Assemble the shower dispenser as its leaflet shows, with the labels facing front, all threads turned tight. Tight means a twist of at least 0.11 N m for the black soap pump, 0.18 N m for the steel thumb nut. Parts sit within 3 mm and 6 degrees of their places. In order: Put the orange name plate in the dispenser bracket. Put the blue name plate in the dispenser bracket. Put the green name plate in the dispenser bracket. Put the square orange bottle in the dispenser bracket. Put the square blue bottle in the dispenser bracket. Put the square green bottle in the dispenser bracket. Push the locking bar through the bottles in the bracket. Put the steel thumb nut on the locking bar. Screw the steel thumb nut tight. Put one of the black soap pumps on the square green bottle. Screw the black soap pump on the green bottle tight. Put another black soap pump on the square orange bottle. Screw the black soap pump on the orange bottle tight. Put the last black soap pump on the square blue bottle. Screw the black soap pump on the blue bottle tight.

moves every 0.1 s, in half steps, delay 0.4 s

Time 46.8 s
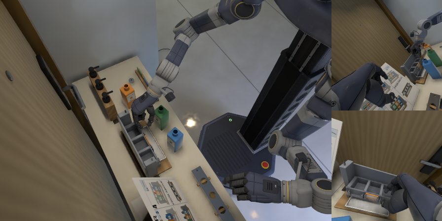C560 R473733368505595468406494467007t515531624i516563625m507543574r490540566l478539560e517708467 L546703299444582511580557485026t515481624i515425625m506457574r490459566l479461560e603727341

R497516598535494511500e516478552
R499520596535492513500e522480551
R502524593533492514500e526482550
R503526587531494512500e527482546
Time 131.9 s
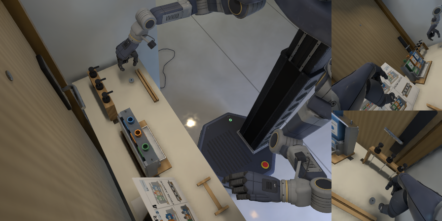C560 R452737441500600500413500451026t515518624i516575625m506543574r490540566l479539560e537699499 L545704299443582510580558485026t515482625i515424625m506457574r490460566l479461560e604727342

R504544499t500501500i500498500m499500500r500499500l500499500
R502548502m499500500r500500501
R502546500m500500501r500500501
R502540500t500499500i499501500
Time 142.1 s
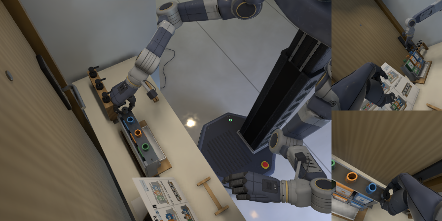C560 R456721375499600499409499459014t515527624i515568625m507545563r490543556l478542551e500685462 L545704299443582510580558485026t515482625i515424625m506457574r490460566l479461560e604727342

Ri500499500r500500504l500500502
Rm500501503r500500502l501499504
Rr500500502l501499503
Rr500500502l501499503
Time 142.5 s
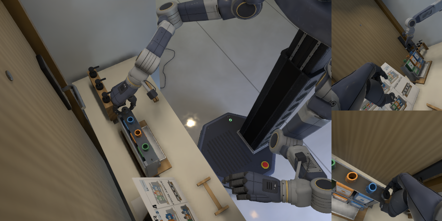C560 R456721375499600499409499459020t515523624i515573625m507543569r490541560l478541554e500685462 L546704299443582510580558485026t515482625i515424625m506457574r490460566l479461560e604727342

Rr500499501
Rr500499501
R502494502502500500500
R500490498504500499500
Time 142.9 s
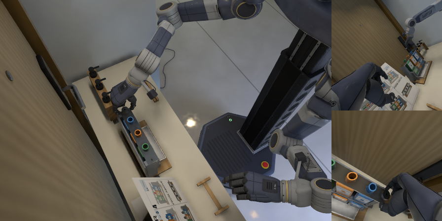C560 R456721375499600499409499459021t515522625i515572625m507543574r490541565l479539559e500685462 L546704299443582510580558485026t515482625i515424625m506457574r490460566l479461560e604727342

R491494485
R484498473
R482498473e488484472
R482498481
R480498490t499505499
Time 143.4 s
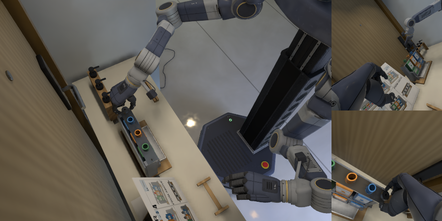C560 R455720374500600500409500459021t515522625i515572625m507543574r490540566l479539560e499684461 L546704299443582510580558485026t515482625i515424625m506457574r490460566l479461560e604727342

R475498499t498507499
R474500511t497508498
R476500521t495509498
R483500530t492508498
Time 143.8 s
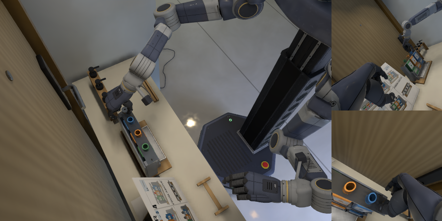C560 R452720369500600501409500459027t517516625i515572625m507543574r490540566l479539560e497681456 L546704299443582510580558485026t515482625i515424625m506457574r490460566l479461560e604727342

R491500536t489508499
R500500539
R509500537t485497501
R521504524t485490502
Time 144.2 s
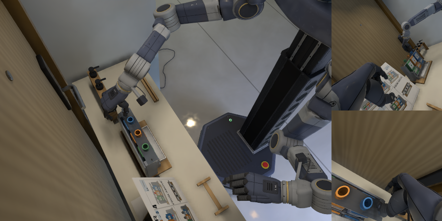C560 R448720369500600500409500459023t525520624i515572625m507543574r490540566l479539560e497681455 L546704298443582510580558485026t515482625i515424625m506457574r490460566l479461560e604727342

R531504510t490486502
R529502494t496487502
R522500486t505494501
R512500479t508498501e493490483
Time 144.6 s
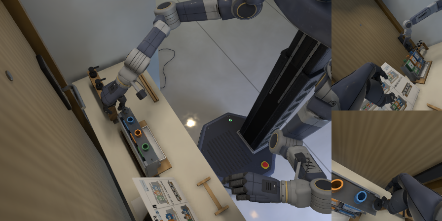C560 R448720375499600500409500460009t513534622i515572625m507543574r490540566l479539560e498682459 L545704299443582510580558485026t515482625i515424625m506457574r490460566l479461560e604727342

R504500479t508501500
R496498478t508504500
R488498480t507506500
R479496486t505509500
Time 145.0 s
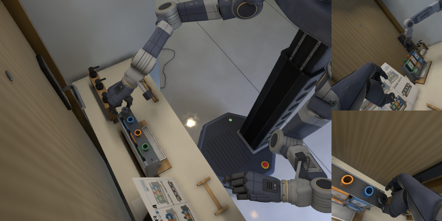C560 R453720374500600501409500459023t509519624i515572625m507543574r490540566l479539560e498684460 L546704299443582510580558485026t515482625i515424625m506457574r490460566l479461560e604727342

R475498495t502510499
R475498509t499511499
R478498521t496509499
R483498530t494506499
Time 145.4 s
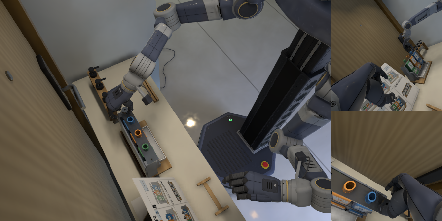C560 R452720369500600501409500459028t517515625i515572625m507543574r490540566l479539560e497682456 L546704299443582510580558485026t515482625i515424625m506457574r490460566l479461560e604727342

R492498534t491502499
R506500531t489496500
R516502527t489491501
R524502518t492486502
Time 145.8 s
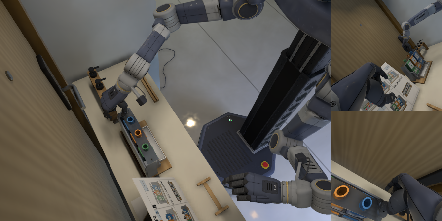C560 R447720370500600500409500459015t524528624i515572625m507543574r490540566l479539560e497681455 L546704298443582510580558485026t515482625i515424625m506457574r490460566l479461560e604727342

R528502507t496485503
R527500495t500488502e500498500
R522500486t503493501
R512498479t504499500
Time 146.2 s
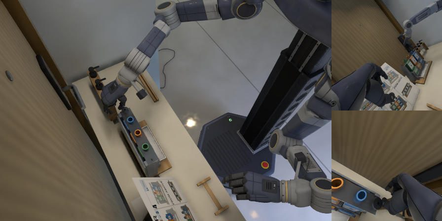C560 R448720376499600500409500459011t512532622i515572625m507543574r490540566l479539560e498682460 L545704299443582510580558485026t515482625i515424625m506457574r490460566l479461560e604727342

R504500479t504503500
R494498479t504505500
R486498482t503506500
R480498490t503509499
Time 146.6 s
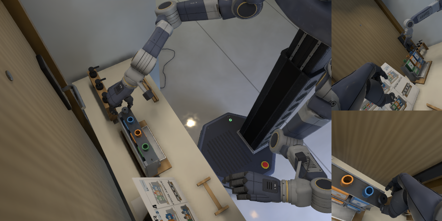C560 R453720374499600500409500459025t510518625i515572625m507543574r490540566l479539560e498683460 L546704299443582510580558485026t515482625i515424625m506457574r490460566l479461560e604727342

R475498499t501511499
R475498509t499512499
R477498517t496511499
R483498520t493508499
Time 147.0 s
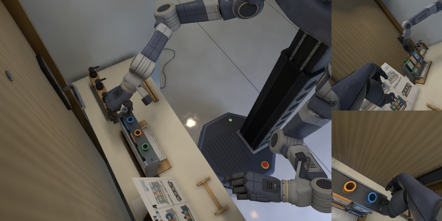C560 R452720369500600500409500459028t516514625i515572625m507543574r490540566l479539560e497682456 L546704299443582510580558485026t515482625i515424625m506457574r490460566l479461560e604727342

R491498516t491503499
Rt490498499
Rt492495500
Rt493492501
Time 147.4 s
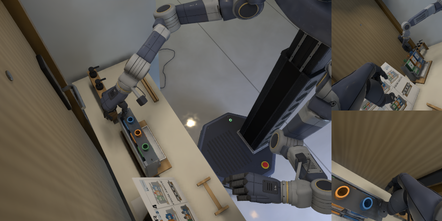C560 R448720369500600500409500459018t522525624i515572625m507543574r490540566l479539560e497681455 L546704298443582510580558485026t515482625i515424625m506457574r490460566l479461560e604727342

R502500508t495490501
R503500516t496488502
R505500524t497487502
R511500526t499486502
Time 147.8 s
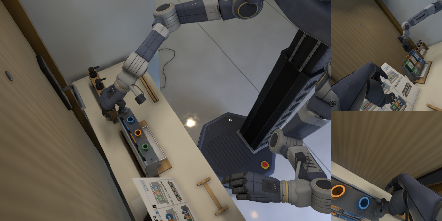C560 R447720370500600500409500459012t514531622i515572625m507543574r490540566l479539560e497681455 L545704299443582510580558485026t515482625i515424625m506457574r490460566l479461560e604727342

R519502523t500485502e504502522
R525502513t503487501
R527500503t504492501
R524500495t504503500
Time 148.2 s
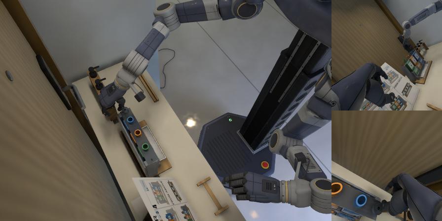C560 R446720373499600500409499459015t511527623i515572625m507543574r490540566l479539560e497682457 L545704299443582510580558485026t515482625i515424625m506457574r490460566l479461560e604727342

R520500488t503507500
R513498481
R506498478t501505500
R496498478t501505499
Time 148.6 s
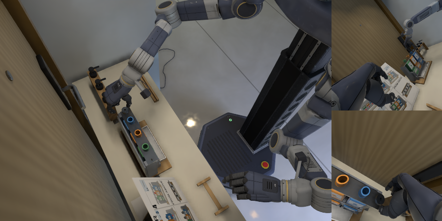C560 R451720375499600500409499459029t513513625i515572625m507543574r490540566l479539560e498683461 L546704299443582510580558485026t515482625i515424625m506457574r490460566l479461560e604727342

R486498482t501506499
R480498490t501508499
R473498499t500510499
R473498509t498510499
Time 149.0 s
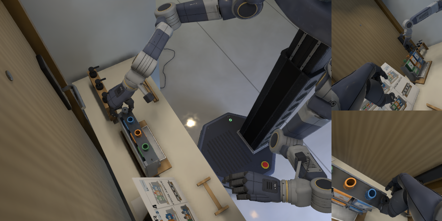C560 R453720371500600501409500459025t515517625i515572625m507543574r490540566l479539560e498683458 L546704299443582510580558485026t515482625i515424625m506457574r490460566l479461560e604727342

R476498521t495510499
R483498530t492507499
R492500534t490502499e503498524
R507502533t490496500e503500526
